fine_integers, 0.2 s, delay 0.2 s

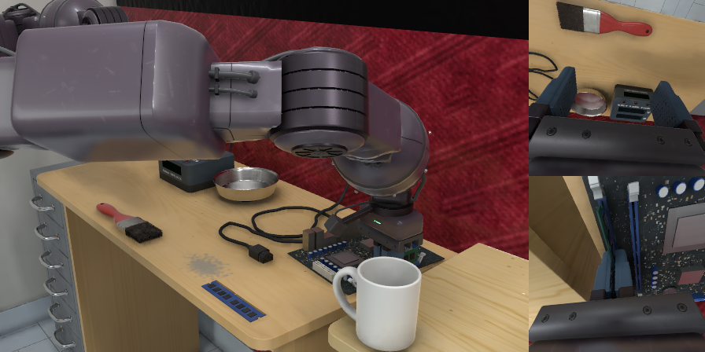R 786 -367 22, 2 0 -100, 11 99 0, 3. L 564 149 219, 0 0 -100, 0 100 0, 94. Camera 104 -913 488, 58 74 -34, 78 -62 -2
78605,-36716,2199,1727,31119,-39,266,56372,14925,21852,-9,31405,-5,9400

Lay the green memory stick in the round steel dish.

78275,-36697,1794,1610,29324,-191,0,56483,14898,21786,-12,31417,5,9400
